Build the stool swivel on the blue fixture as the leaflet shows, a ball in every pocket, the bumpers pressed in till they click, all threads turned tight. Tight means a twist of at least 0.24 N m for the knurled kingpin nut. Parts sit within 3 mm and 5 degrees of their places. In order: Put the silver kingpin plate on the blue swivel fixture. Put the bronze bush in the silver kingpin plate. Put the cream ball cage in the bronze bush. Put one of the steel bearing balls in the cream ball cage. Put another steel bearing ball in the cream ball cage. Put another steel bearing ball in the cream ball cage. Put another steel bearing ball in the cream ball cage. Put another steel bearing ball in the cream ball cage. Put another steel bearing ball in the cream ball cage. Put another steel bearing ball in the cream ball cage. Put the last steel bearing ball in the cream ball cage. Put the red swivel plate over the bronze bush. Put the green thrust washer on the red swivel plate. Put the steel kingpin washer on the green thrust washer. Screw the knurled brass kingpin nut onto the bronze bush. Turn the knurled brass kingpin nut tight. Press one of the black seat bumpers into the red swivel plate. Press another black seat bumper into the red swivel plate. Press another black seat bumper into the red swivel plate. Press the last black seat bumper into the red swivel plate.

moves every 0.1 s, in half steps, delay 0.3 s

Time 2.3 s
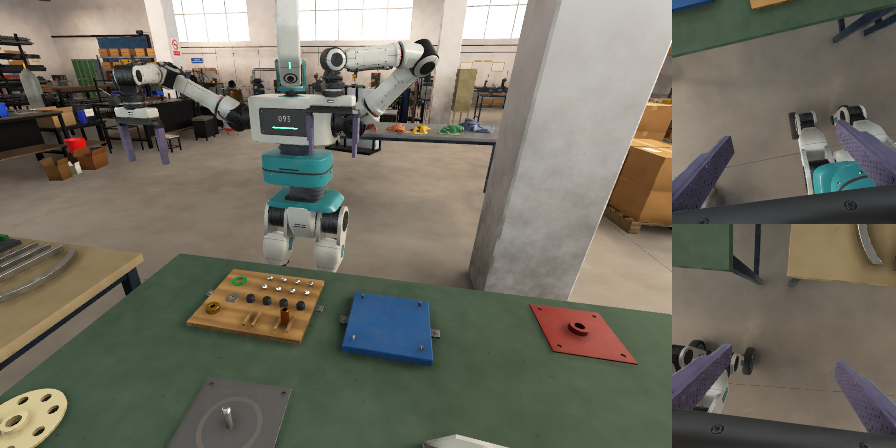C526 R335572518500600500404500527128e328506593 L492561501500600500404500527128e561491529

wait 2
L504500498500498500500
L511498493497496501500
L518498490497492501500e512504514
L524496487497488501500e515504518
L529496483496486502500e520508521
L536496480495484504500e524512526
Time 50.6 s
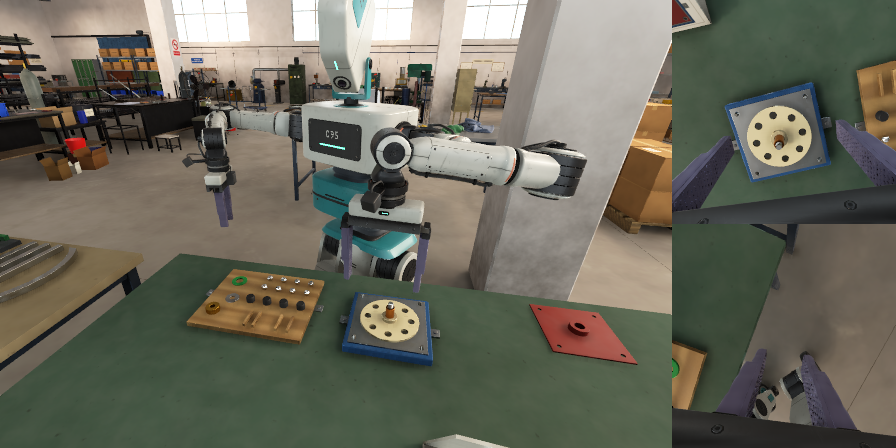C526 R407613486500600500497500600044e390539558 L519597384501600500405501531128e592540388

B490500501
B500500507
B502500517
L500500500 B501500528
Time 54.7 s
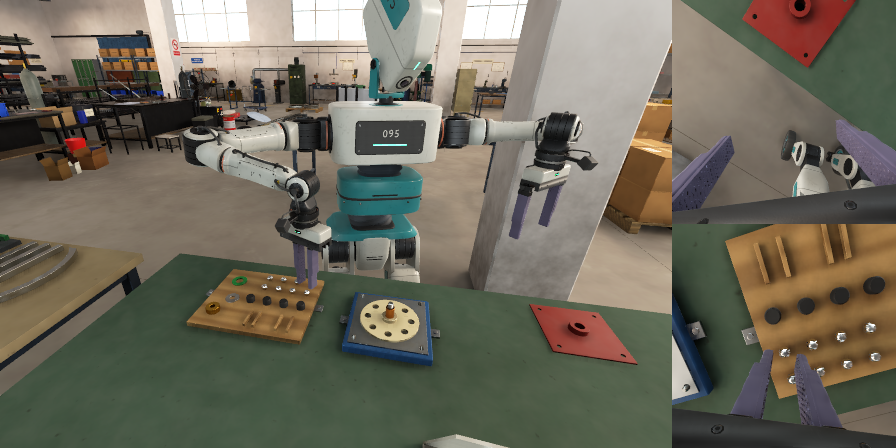C526 R476627420500600500420500560028e410545452 L624596440500600500415500448128e667540500

hold
R501500498
hold
hold
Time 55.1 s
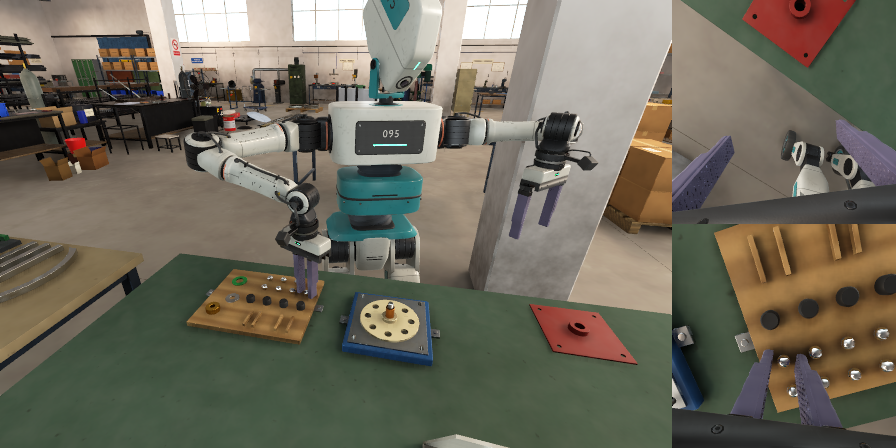C526 R476634420500600500420500560028e410547452 L624596440500600500415500448128e667540500

hold
R500500500498500499485
hold
hold
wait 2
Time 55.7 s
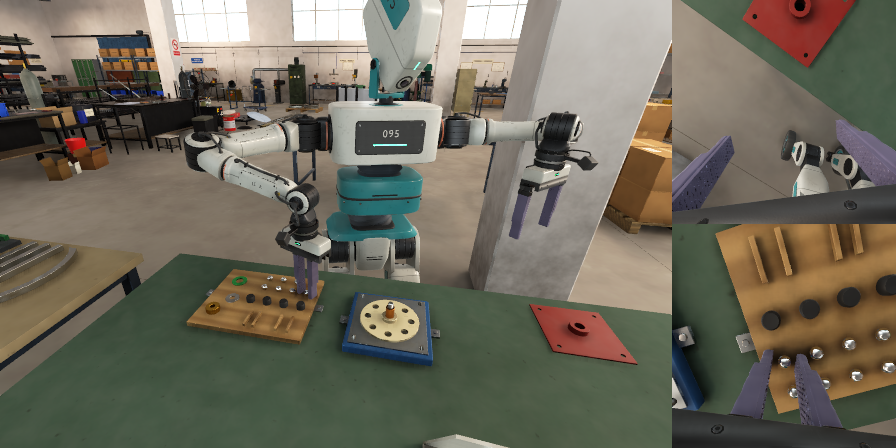C526 R476634420500600499420501560028e410547452 L624596440500600500415500448128e667541500

hold
R504488498
R510466495e505480491
R534454483
R565460469
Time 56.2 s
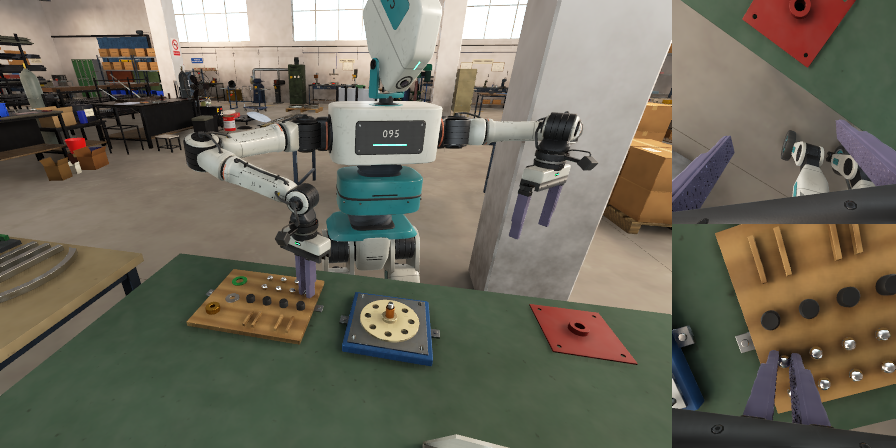C526 R476634420500600499420501560015e410547452 L624596440500600500415500448128e667541500

R588468460502500501500
R597472456
R600472455
R598472454e590488444
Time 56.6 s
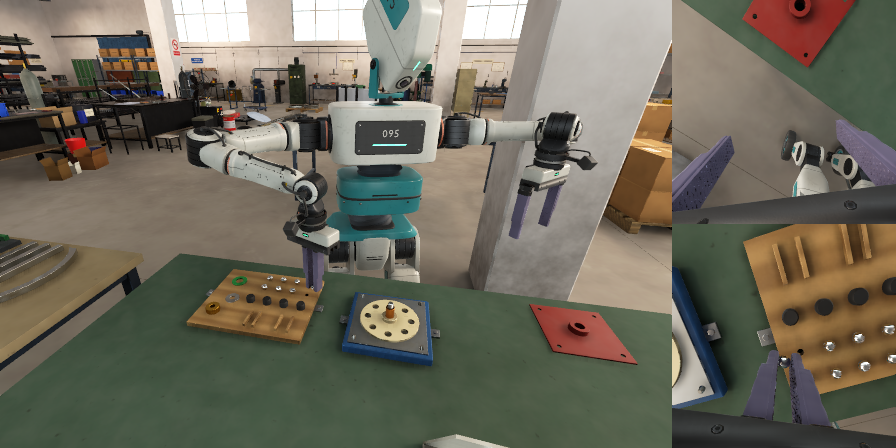C526 R486626415500600500420500560015e420543442 L624596440500600500415500448128e667541500

R598474454e592484453
R598472454
R598478454
R599486452
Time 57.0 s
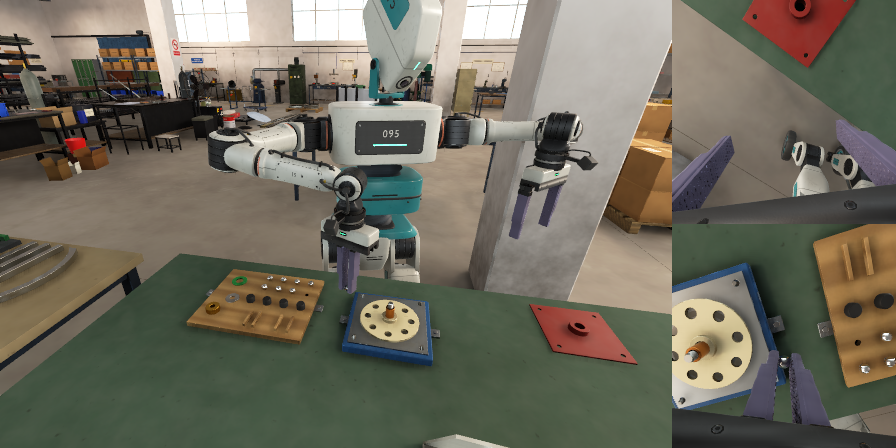C526 R504620407500600500420499560015e435542432 L624596440500600500415500448128e667540500

R589502458
R569522467
R548540475
R530554485e533524499
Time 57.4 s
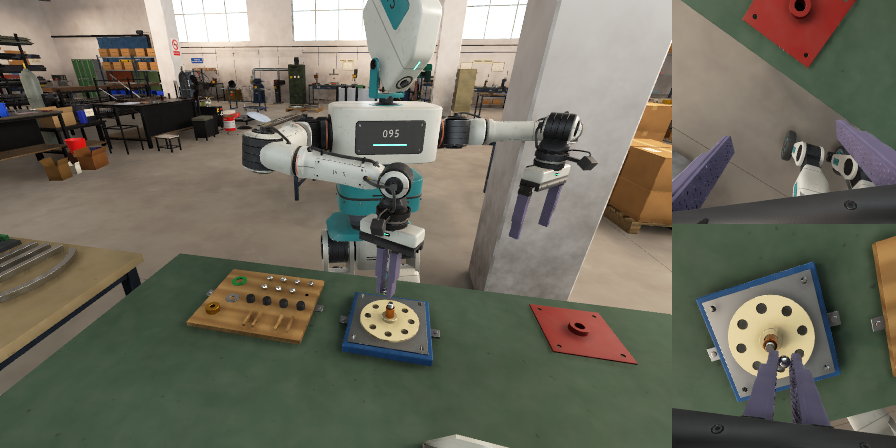C526 R529615396500600501420499560015e462541423 L624596440500600500415500448128e667540500

R515548490
R505524496
hold
hold
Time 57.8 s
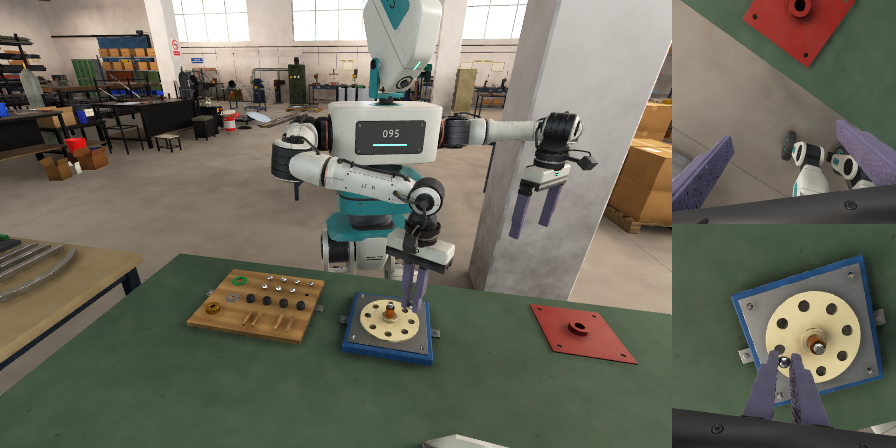C526 R538623392500600501420499560015e471545423 L624596440500600500415500448128e667540500

hold
hold
R499510497
R499518497
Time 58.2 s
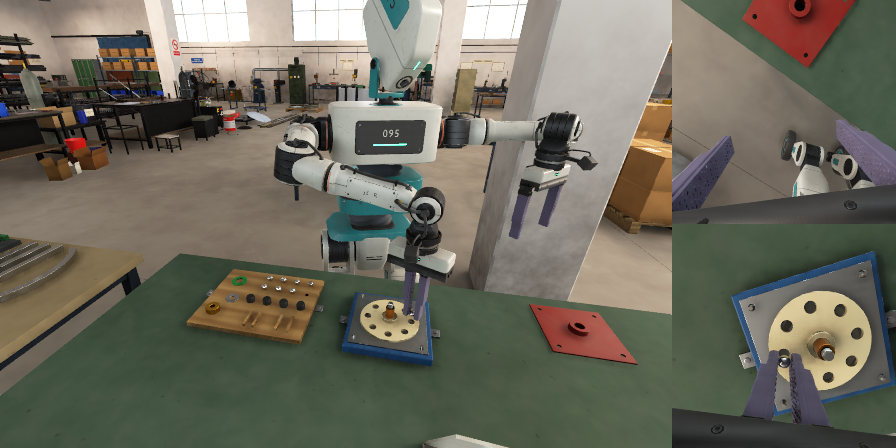C526 R539626391500600500420500560015e471546423 L624596440500600500415500448128e667540500

R498520499
R500516500
R501510498
hold
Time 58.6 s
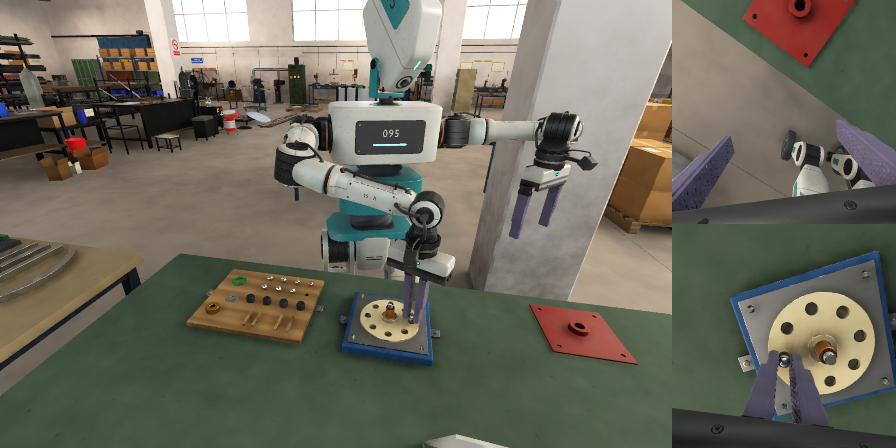C526 R538628391500600500420500560015e472548423 L624596440500600500415500448128e667540500

hold
hold
R500498500500500500513
hold
R500500500
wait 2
